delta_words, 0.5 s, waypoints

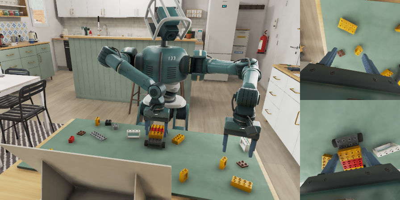R 34 484 815, 0 100 -1, -98 0 18, 74. L 325 439 620, 1 100 1, -93 1 36, 77. Base. Camera 546, 0 36 93, 100 -1 0

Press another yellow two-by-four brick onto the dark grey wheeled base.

R left 18 up 38 away 1 ccw 4 L right 0 B500500500
